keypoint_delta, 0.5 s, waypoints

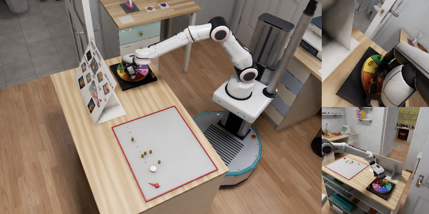R -143 1201 1303, -4 100 6, -49 -7 87, 11, tips 24 43 154, 25 87 156, 9 63 92, -14 59 82, -31 58 74. Base. Camera 1267, 4 75 66, 100 -5 0

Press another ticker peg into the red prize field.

R523458420506499495496499503t500497500i499506500m500499512r500498509l502497510 B500500500
